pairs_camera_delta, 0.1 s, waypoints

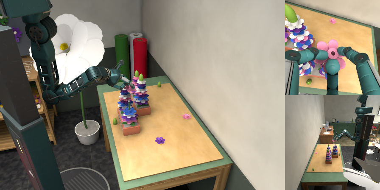R -72 -43 1310, 73 46 50, 7 69 -72, 24, tips 0 -19 141, 18 10 157, 19 -11 99. Base. Camera 1731, -1 -84 -55

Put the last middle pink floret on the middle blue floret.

position x=-12 y=+52 z=-5 rotation rx=+0.6 ry=+2.3 rz=+1.0 grip=-14 thumb thumb_x=+0 thumb_y=+1 thumb_z=+0 index index_x=-5 index_y=-2 index_z=-2 middle middle_x=+0 middle_y=+0 middle_z=+1 | base forward=-1 left=+0 turn_left=+0.0
